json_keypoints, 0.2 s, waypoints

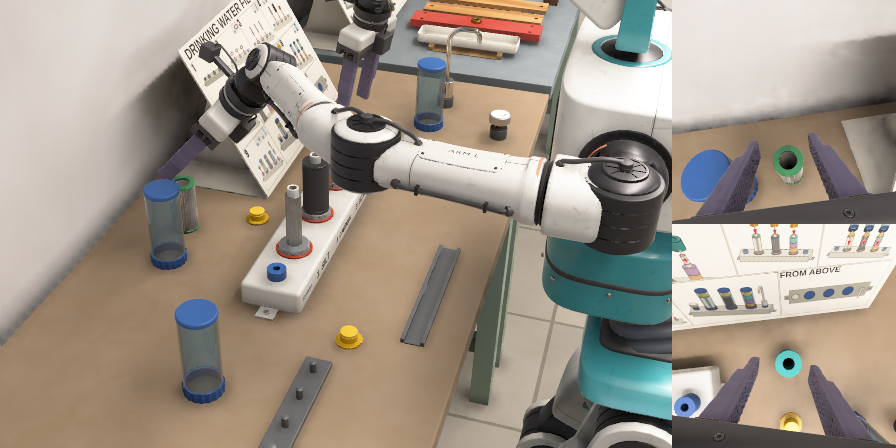R 566 -371 950, 19 -5 -98, -24 -97 0, 65. L 744 10 988, 66 1 -75, 1 -100 0, 64. Base. Camera 51 1238 1807, 27 -78 -56, -95 -32 0
{"right": {"points": [543.3, -365.6, 1067.8, 576.5, -330.2, 950.2, 556.2, -412.5, 950.2]}, "left": {"points": [664.1, 9.2, 1078.2, 744.2, -31.7, 988.3, 743.3, 52.0, 988.4]}, "base": [0.0, 0.0, 0.000]}

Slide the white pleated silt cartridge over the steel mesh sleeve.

{"right": {"points": [543.5, -374.0, 1042.5, 578.6, -338.8, 925.3, 557.5, -420.9, 925.0]}, "left": {"points": [664.5, 9.4, 1073.2, 745.1, -31.7, 983.9, 744.2, 51.9, 983.8]}, "base": [0.1, 0.0, 0.000]}
